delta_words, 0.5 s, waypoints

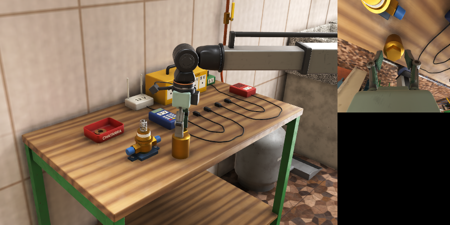R 48 507 981, -2 100 0, 25 0 97, 56. Camera 602, 1 42 91, 100 -2 0

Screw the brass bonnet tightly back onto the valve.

R down 8 tipright 1 close 40
